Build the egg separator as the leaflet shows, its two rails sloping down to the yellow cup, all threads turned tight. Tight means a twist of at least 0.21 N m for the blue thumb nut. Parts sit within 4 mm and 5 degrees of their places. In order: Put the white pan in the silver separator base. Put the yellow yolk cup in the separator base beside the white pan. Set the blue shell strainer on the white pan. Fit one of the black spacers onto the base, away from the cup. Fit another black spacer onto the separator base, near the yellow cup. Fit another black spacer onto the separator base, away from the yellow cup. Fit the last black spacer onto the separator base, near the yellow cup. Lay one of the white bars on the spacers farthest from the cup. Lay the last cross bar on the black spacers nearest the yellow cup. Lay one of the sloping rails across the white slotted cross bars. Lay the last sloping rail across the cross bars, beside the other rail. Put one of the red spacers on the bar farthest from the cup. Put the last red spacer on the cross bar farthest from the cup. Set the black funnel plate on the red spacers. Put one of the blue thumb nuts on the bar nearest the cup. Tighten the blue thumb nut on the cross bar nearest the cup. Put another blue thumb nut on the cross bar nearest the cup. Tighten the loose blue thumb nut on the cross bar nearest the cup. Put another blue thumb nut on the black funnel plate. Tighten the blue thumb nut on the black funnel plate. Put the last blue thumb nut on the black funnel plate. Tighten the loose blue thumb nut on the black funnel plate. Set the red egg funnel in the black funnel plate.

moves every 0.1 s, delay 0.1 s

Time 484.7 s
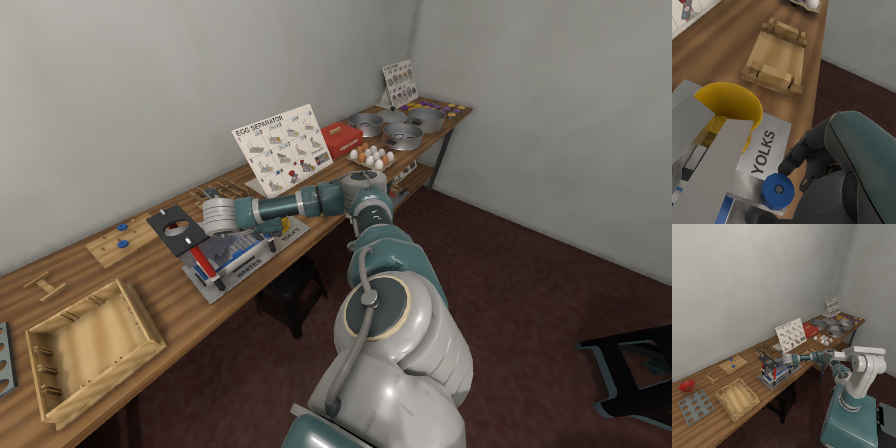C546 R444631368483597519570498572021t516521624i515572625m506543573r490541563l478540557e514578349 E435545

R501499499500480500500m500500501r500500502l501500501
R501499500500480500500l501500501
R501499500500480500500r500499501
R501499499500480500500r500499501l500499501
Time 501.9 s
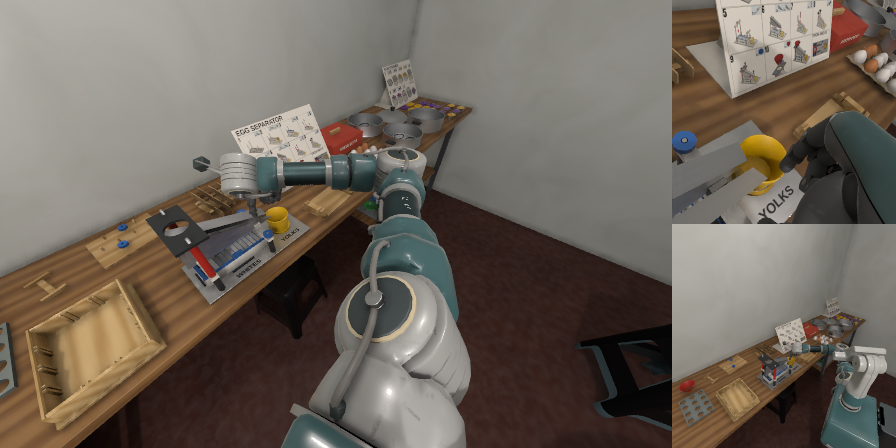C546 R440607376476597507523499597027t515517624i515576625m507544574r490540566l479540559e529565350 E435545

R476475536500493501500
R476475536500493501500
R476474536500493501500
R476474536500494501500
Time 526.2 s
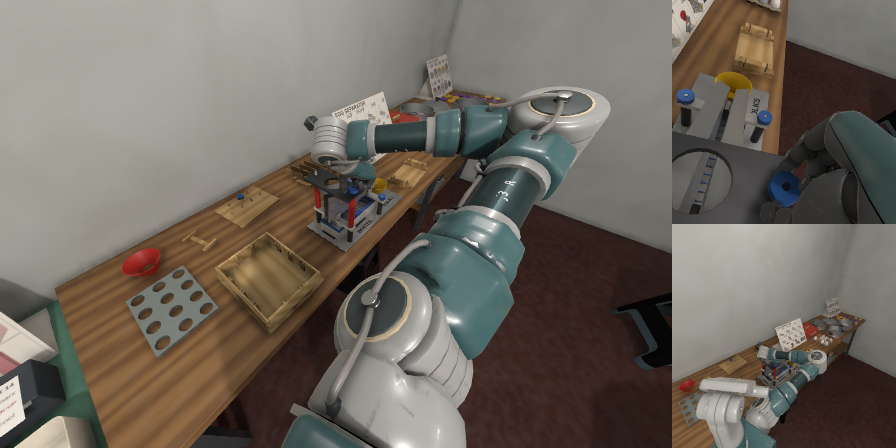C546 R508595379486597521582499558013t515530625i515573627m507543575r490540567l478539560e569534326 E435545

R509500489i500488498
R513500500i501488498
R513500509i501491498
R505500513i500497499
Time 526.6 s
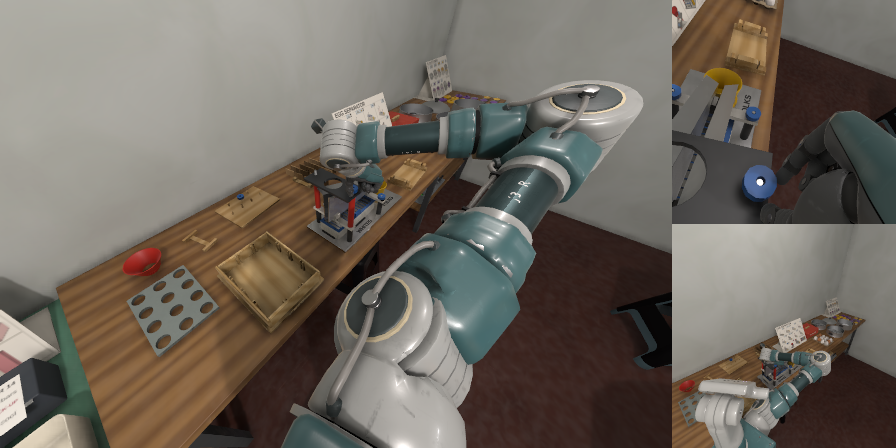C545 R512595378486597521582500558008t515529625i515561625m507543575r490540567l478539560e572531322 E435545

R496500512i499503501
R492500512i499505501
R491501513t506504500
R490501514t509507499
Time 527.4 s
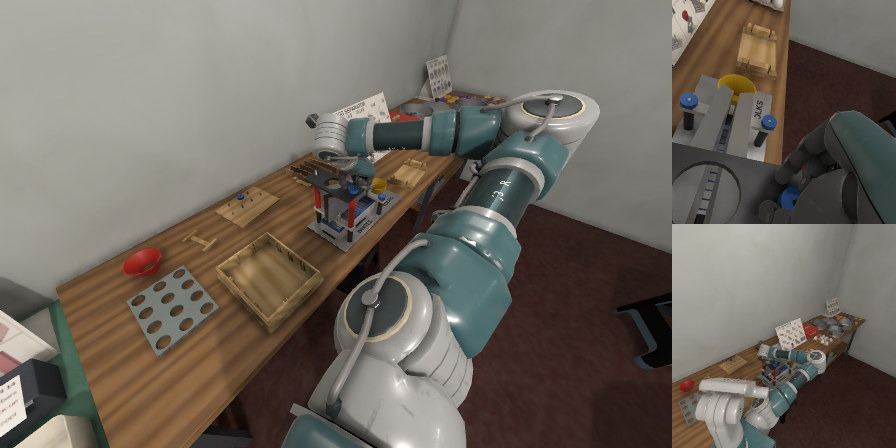C546 R506596384486597520582500558007t519531624i515564625m507543575r490540567l478539560e568535327 E435545

R503499485t496497501
R508500485
R509499483
R508499483i500490498
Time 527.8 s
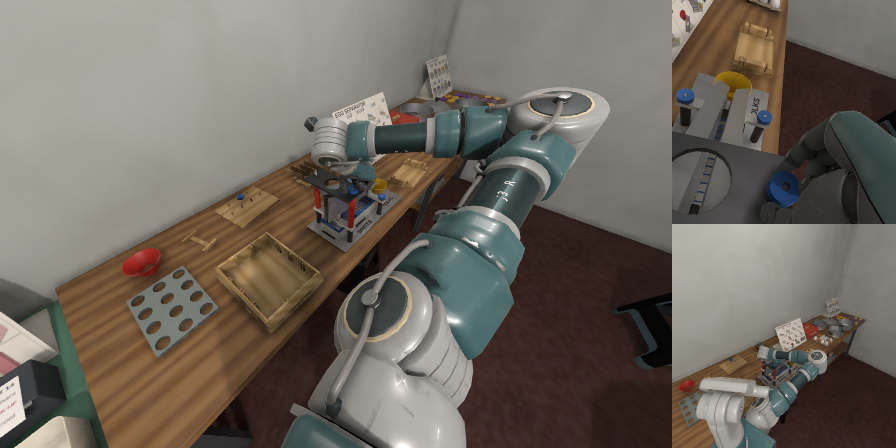C546 R508596379486597521582499558013t515530624i515572626m507543575r490540567l478539560e569534326 E435545

R509500489i501489498
R513501500i501489498
R513500509i501492499
R505500513i500499500
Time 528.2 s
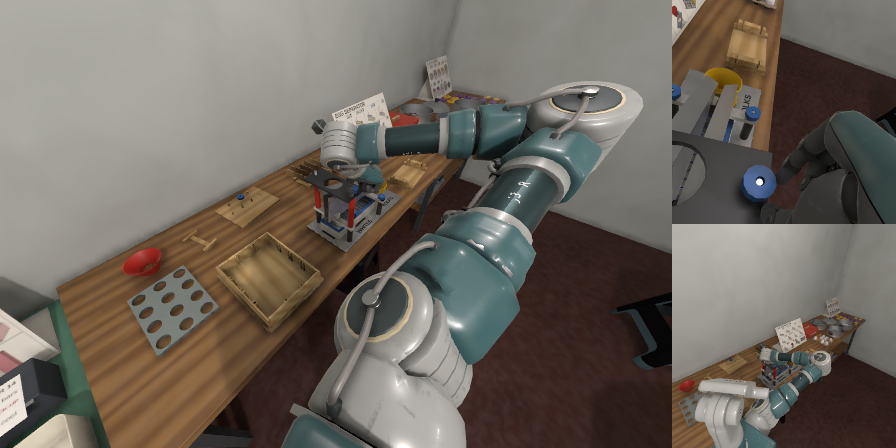C545 R512596378486597521582500558008t515529624i516561624m507543575r490540567l478539560e573531322 E435545

R496500512i499503501
R491500512i499504501
R490500513t506504500
R490501515t510506500i500502500
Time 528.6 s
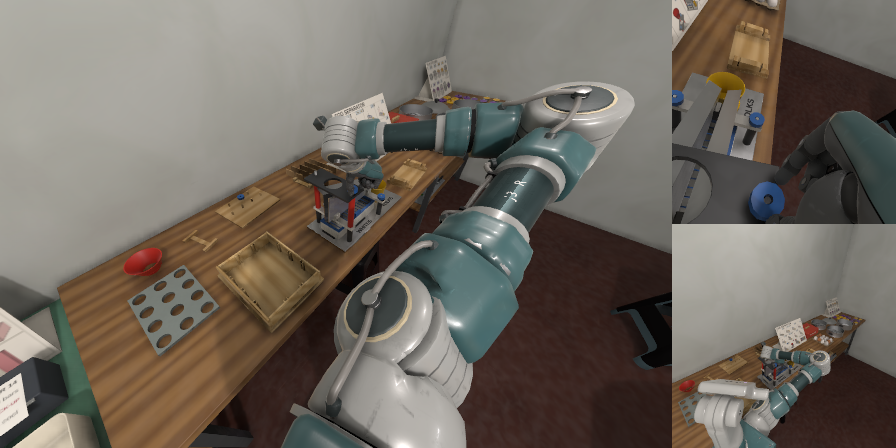C545 R511596382486597520581500558015t508523625i515563625m507543575r490540567l478539560e571532324 E435545

R489501510t511510499
R485501499t509513498e491511512
R485499491
R490498491t498500500
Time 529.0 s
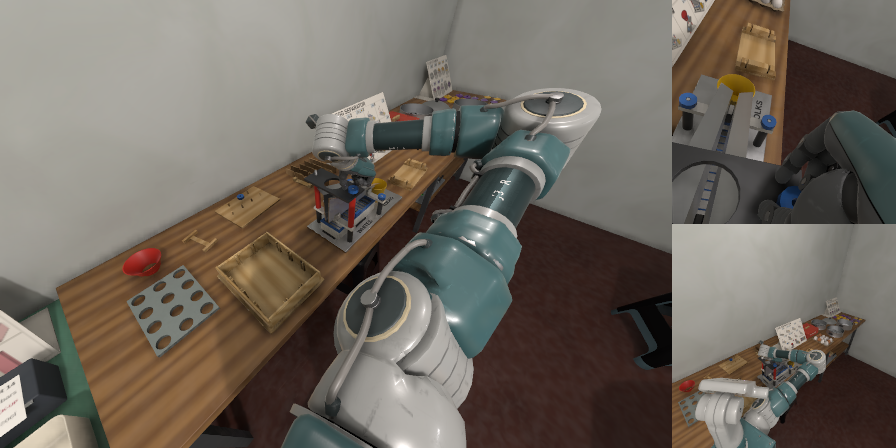C546 R506596384486597520582500558007t519532624i515564625m507543575r490540567l478539560e568534327 E435545

Rt496497501
Rt496496501
hold
hold
hold
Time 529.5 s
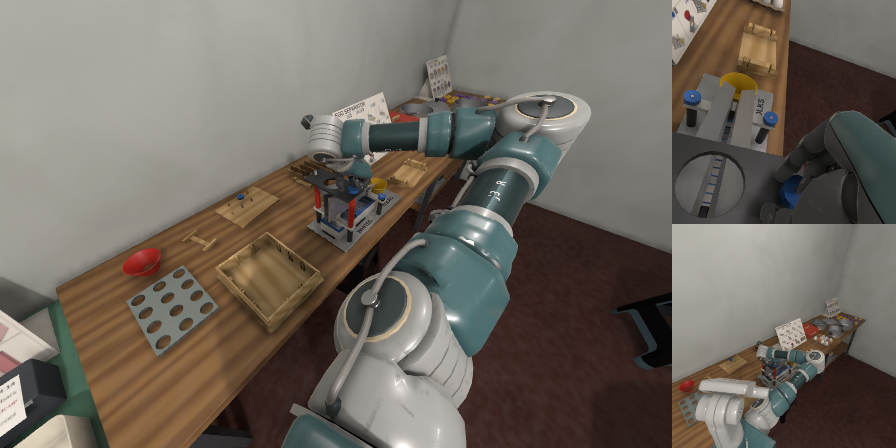C546 R505596383486597521582500558010t515529625i515565625m507543575r490540567l478539560e567536329 E435545

hold
R499500497i500499500
Ri499499500
Ri499498500
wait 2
R503500493i500497499
R506500489
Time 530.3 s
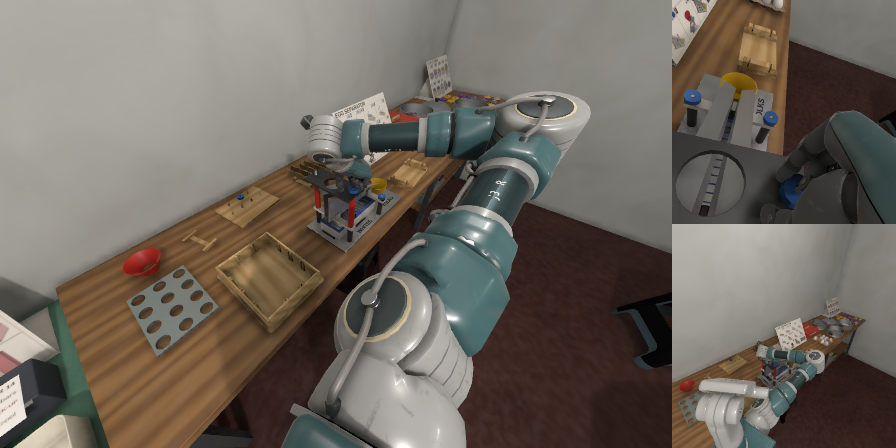C546 R505596382486597521582500558011t515529625i515566626m507543575r490540567l478539560e567536329 E435545

R509500485
R510500482i499495499
R509500481i499490498
R508500484i500487498
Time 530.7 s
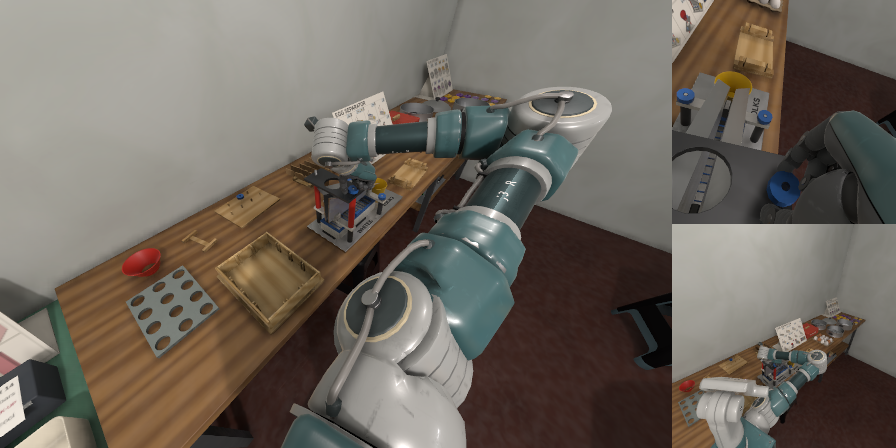C546 R508596379486597521582499558014t515529625i515573627m507543575r490540567l478539560e570533324 E435545

R511500496i501488497
R514500507i501491498
R508500513i500499500
R499500512i499504501
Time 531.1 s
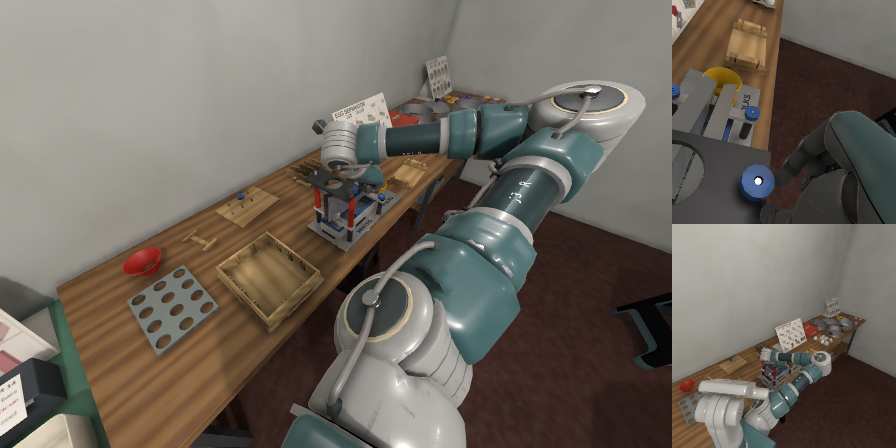C545 R512596377486597521582500558008t515528625i516559624m507543575r490540567l478539560e573531322 E435545

R492500511i499505501
R490500512t504503500
R490500514t508504499
R489501513t510507499
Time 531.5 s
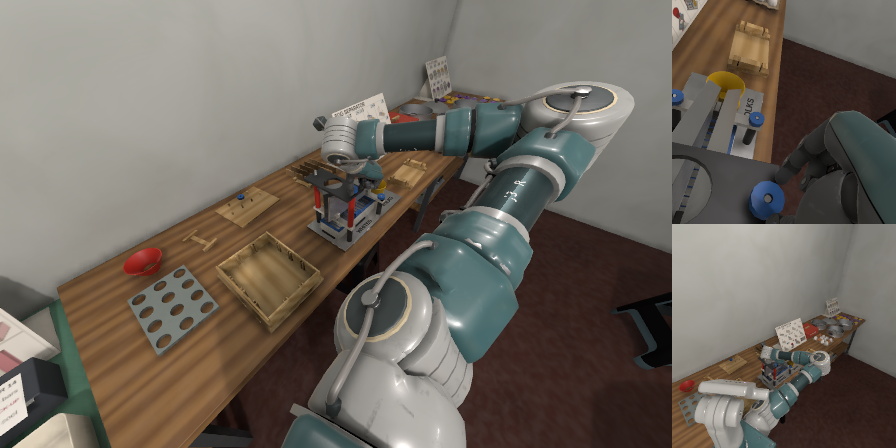C545 R511596382486597520582500558015t508523625i515564625m507543575r490540567l478539560e571532325 E435545

R487501505t510511499
R485500493t506511498
R490498485t500503500e498506504
R500498484t497498500
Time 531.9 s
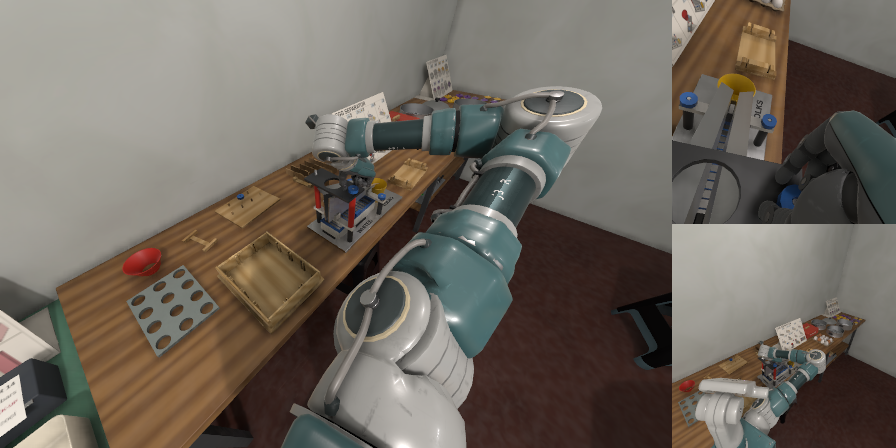C546 R506596383486597520582500558007t518531624i515564625m507543575r490540567l478539560e568534328 E435545

R507500484
R509500483
R508499482i500490498
R507500486i500488498
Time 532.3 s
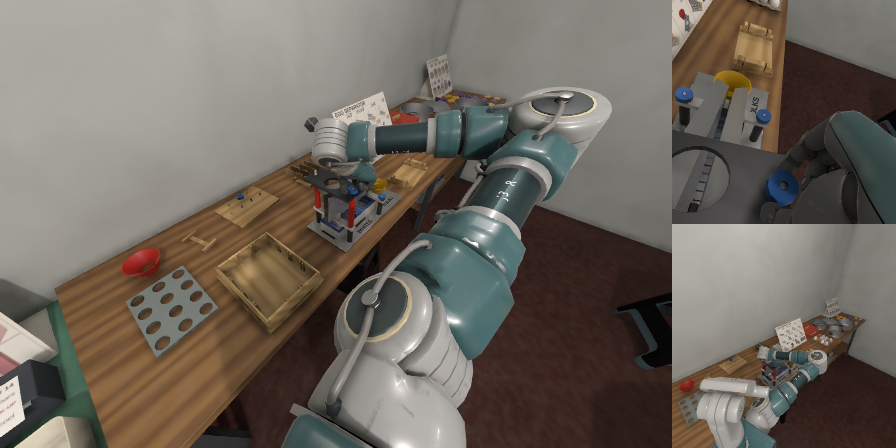C546 R508596378486597521582499558014t516530624i515573627m507543575r490540567l478539560e570533325 E435545

R511500496i501488498
R515500507i501490498
R509500512
R499500512i500502500
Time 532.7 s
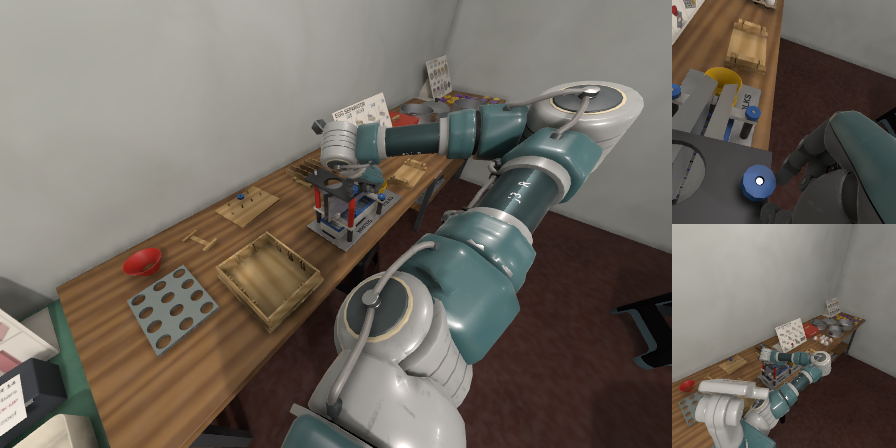C545 R512596378486597521582500558008t516529624i516561625m507543575r490540567l478539560e573531322 E435545

R492500511t500501500i499505501
R491500513t503502500
R490501514t507504501
R490501513t510507500
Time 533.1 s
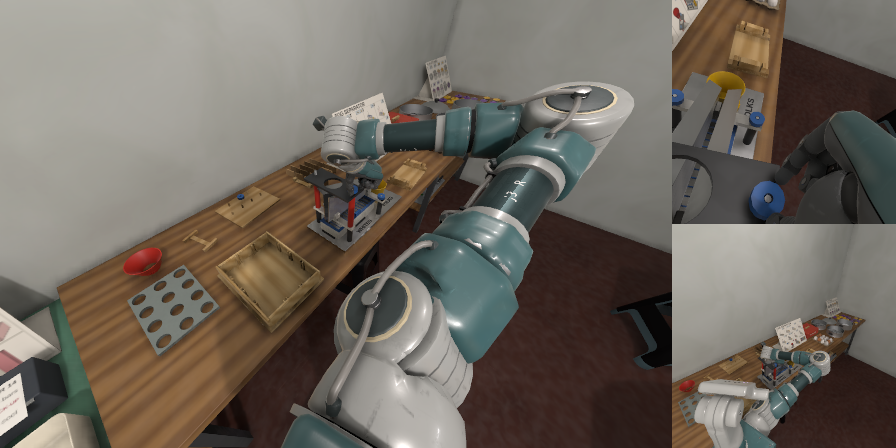C545 R511596382486597520582500558015t508523624i515563625m507543575r490540567l478539560e571532325 E435545

R487501504t510511499
R485500492t507511498
R490499485t501503499
R500499485t497499500
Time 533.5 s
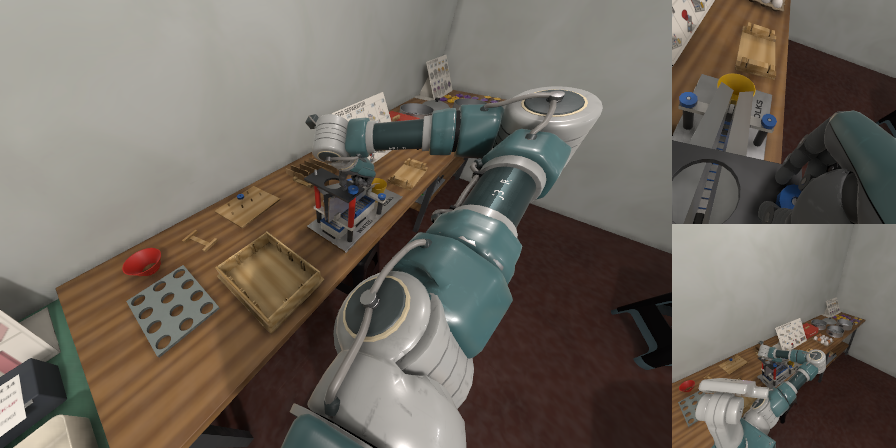C546 R506596383486597520582500558007t518531624i515564625m507543575r490540567l478539560e568534328 E435545

R507499485t496497501e508498492
R509499482
R508500482i500491498
R508500485i501488498
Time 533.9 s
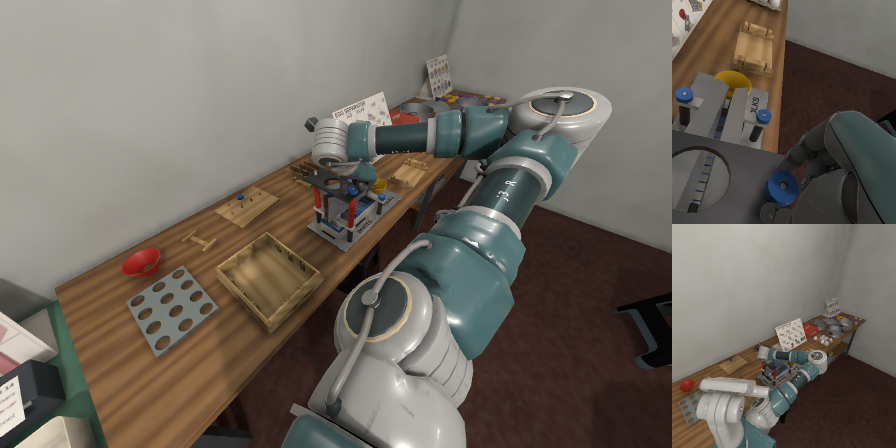C546 R508596378486597521582499558014t515529625i515573627m507543575r490540567l478539560e570533325 E435545

R511500496i501488498
R514500507i501490498
R509500513i500498500
R500500512i499503501
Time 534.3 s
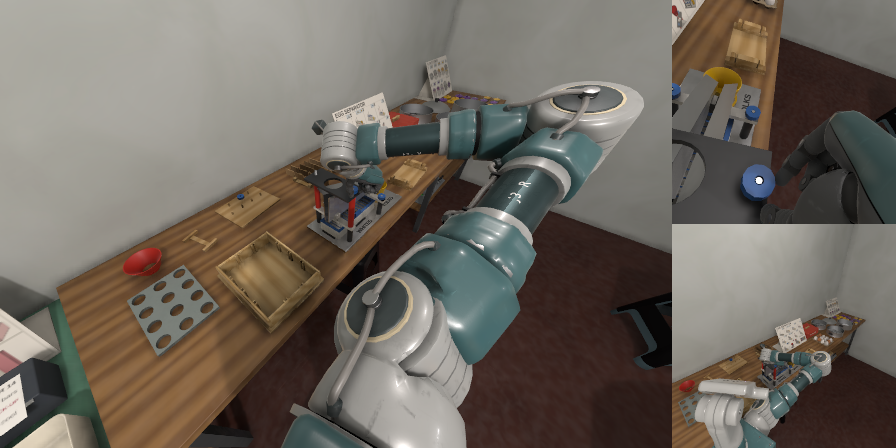C545 R512596377486597521582500558008t515529625i516560624m507543575r490540567l478539560e573531322 E435545

R492500511i499505501
R490500512
R490501514t508504499
R490501513t510507499
